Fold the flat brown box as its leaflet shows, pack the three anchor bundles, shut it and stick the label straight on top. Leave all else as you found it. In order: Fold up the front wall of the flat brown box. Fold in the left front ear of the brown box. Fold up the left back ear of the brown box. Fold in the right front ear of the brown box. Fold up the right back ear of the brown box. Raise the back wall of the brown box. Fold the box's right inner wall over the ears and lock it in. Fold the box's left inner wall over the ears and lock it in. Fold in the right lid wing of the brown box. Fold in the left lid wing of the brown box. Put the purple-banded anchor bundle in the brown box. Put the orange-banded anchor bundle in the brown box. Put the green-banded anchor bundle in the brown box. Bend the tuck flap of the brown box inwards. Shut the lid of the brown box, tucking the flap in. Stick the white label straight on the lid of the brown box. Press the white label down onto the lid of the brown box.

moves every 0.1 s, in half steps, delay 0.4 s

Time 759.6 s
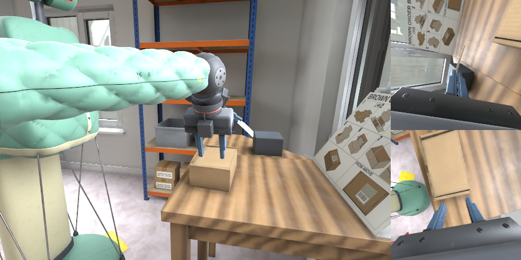C514 R512549383512594532595498470046e413501280 L545540449584550478452587513000e498494586

L434506419e534516397
L443506433498502501500e524520411
L455502449498504501500
L473500474
L490500494
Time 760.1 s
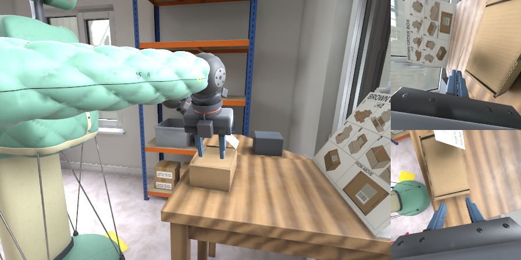C514 R512549383512594532595498470046e413500280 L525543426583550475452587515000e510497560

hold
hold
hold
hold
R497496504 L499496503
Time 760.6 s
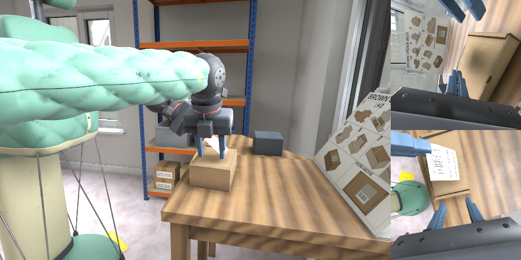C514 R512549383512594532595498470046e413500280 L516544414582550473452586515000e514500545

R498494505 L498496505
R498494505
hold
hold
L498510501503498505500
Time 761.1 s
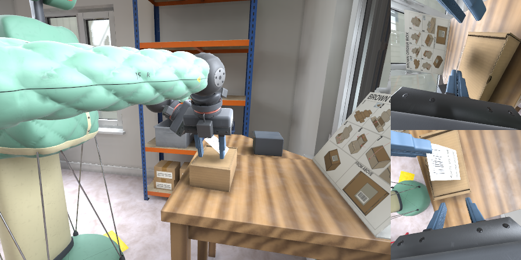C514 R512549383512594532595498470046e413500280 L516544414582550473452586516000e514500545

L496524502504498512500
L495528503505500513500
L493526504506500515500
L491524505505500518500
L493522504505500518500e499508503
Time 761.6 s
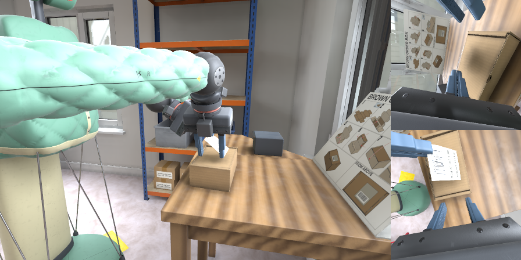C514 R512549383512594532595498470046e413500280 L516545414581552474451586516000e514500545

L495518503506500515500e501502502
L495514503505500513500
L495510503504500512500
L497510504503500510500
L499508503502500508500
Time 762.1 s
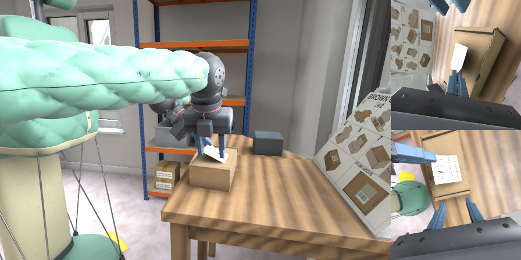C514 R512549383512594532595498470046e413500280 L514553414573565477438576520000e513503546

L501504502502500508500
L501500502
hold
hold
L498498501498500501510
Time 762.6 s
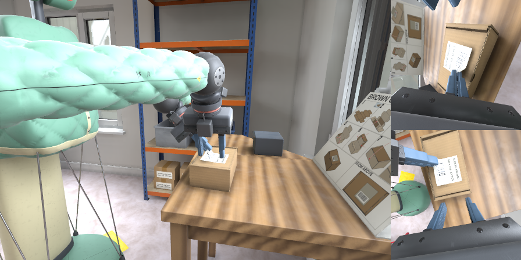C514 R512549383512594532595498470046e413500280 L514557415565573479431569522000e513504546

L498498501500500500508
L499498503500500500500
hold
L491490505
L480474508
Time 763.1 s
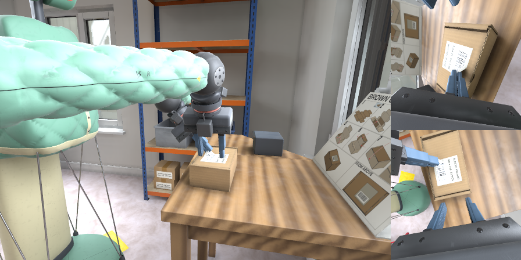C514 R512549383512594532595498470046e413500280 L514558415563574479429567523000e513504546

L476468506506500515500
L483476498512500537500
L497486499510500554500
L516492514500504561500e490506541
L534498536487508558500
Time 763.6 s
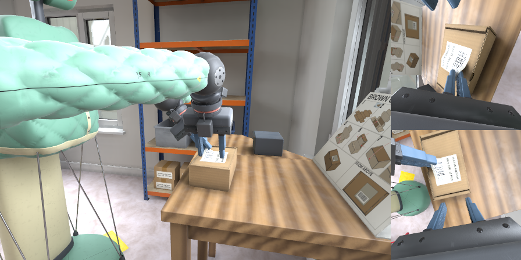C514 R512549383512594532595498470046e413500280 L512555415563575479429567523006e513503546

L549502551477510555500
L551502555473508548500
L542502546475506540500
L525502527484504526500
L513500511
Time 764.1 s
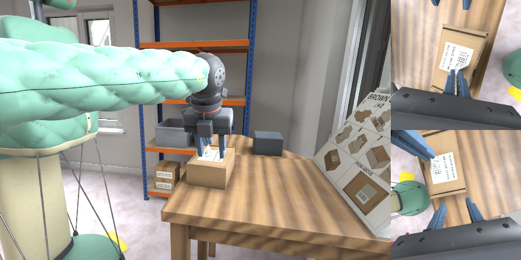C514 R512549383512594532595498470046e413500280 L514552418522595480408527527006e511502555

hold
hold
hold
R509500536500500500463 L496504505500502500540
R523506571 L495512507
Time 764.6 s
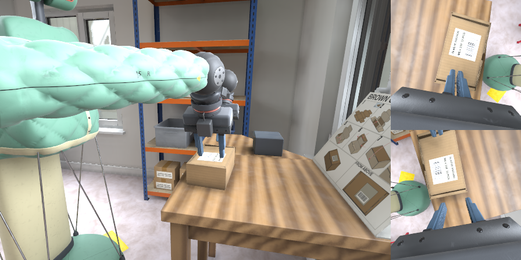C514 R512549383512594532595498470046e412500280 L524553428491592463405502530006e504511571

R532510594500502500500e583512552 L496516509
R533510600e587508559 L496514509
R533508602 L495512507500502500500
R531512594 L494510505
R520522564 L496508505
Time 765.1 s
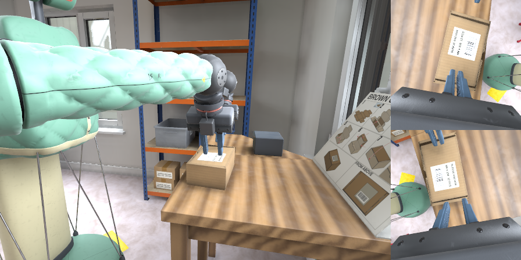C514 R515550391512594532595498470019e419502284 L523555428491593463405503530016e504511572

R510532533500502500500 L495508503
R502526512 L494506501
R498514501 L494508501500502500500
R497506495 L495508503
R495502491
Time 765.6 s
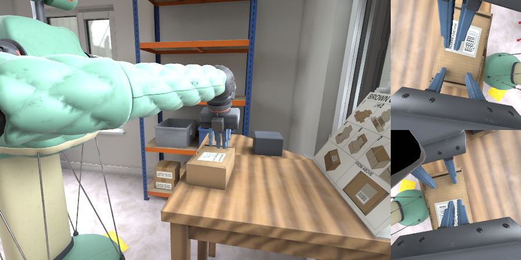C514 R524555415512594532595498469008e439504298 L523559430490592463405502531046e503513573

R490502472e484502486
R482502448e467498472
R478502435
R472502438
R462502466
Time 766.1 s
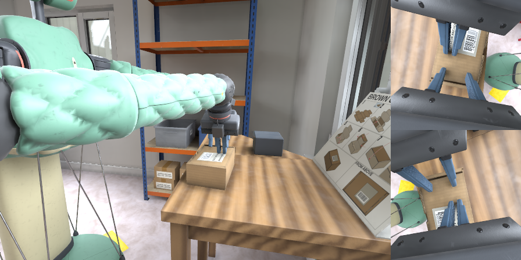C514 R524559416513594532595498468008e440507299 L523559430491592462405504532047e502514574

R455502501
R475502535
R502502560e544508533
R518502570e556504543
R515500564
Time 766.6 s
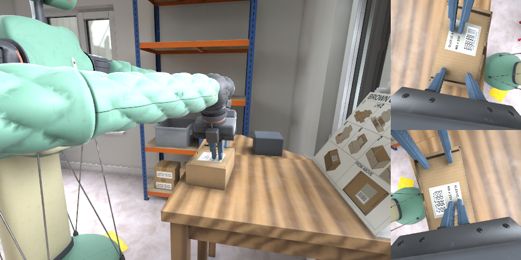C514 R518559404513594533595498468009e429506290 L522559430491592462405504532046e502514574

R488500547
R463502524
R460500487
R467500454
R473500435e451498462
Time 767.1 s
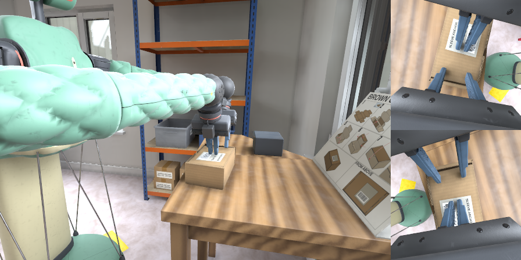C514 R517559417512594532595498468008e437506297 L523559430491592463405504532046e502514574

R477500438
R485496458
R495488482 L498504501
R499468498 L498486501
R498456501 L498468501
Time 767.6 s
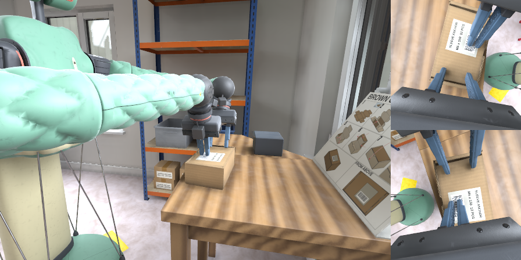C514 R509559412513594532595498468008e430506291 L522559430491592462405504532046e502514574

R498468501 L496470502
hold
R496496502
hold
hold
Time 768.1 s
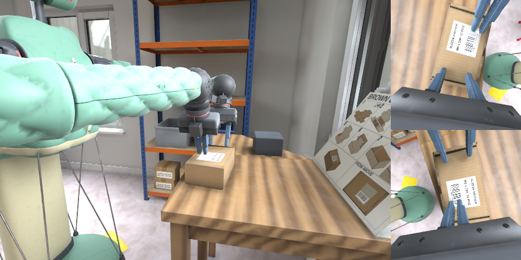C514 R508554406512594532595498468008e425504288 L523557430490592463405503532046e503513574

hold
R493472495500502500540 L497474506502498499540e504486495
R485450485498506501540 L495450516504496500540e504472503
R467450463494514505540 L487446540510488502540
R450462443492522511540 L482456566513480504540
R441468434493526513540e448472468 L480464578515478503524
